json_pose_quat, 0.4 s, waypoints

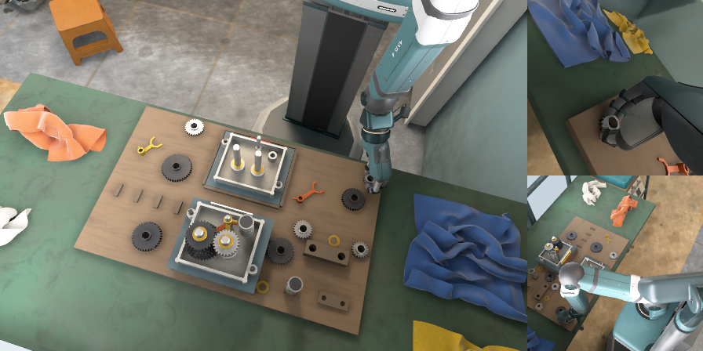R 418 230 33, 0 0 -100, 86 51 0, 20, tips 15 28 124, 24 63 125, 6 64 125. Base. Camera 864 81 858, -38 -13 -92, -38 93 3
{"arm": {"position": [0.418, 0.230, 0.033], "rotation": [0.002, -0.497, -0.868, 0.000], "gripper": 0.020, "thumb": [0.015, 0.028, 0.124], "index": [0.024, 0.063, 0.125], "middle": [0.006, 0.064, 0.125]}, "base": [0.000, 0.000, 0.000]}

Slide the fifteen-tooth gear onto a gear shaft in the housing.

{"arm": {"position": [0.425, 0.209, 0.083], "rotation": [0.001, -0.518, -0.855, 0.000], "gripper": 0.005, "thumb": [0.017, 0.045, 0.119], "index": [0.023, 0.054, 0.122], "middle": [0.006, 0.055, 0.122]}}
